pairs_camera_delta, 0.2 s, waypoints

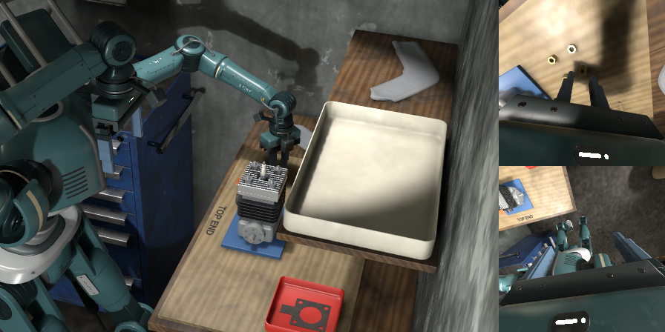R -230 -34 1229, -3 80 60, -29 57 -77, 110. L 85 1 1964, -3 81 59, 83 -31 47, 28. Base. Camera 1240, 3 -80 -60

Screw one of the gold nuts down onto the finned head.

R: position x=+0 y=+0 z=+0 | L: position x=+0 y=+2 z=+4 rotation rx=+0.3 ry=+0.7 rz=-0.3 | base forward=+0 left=+0 turn_left=+0.0
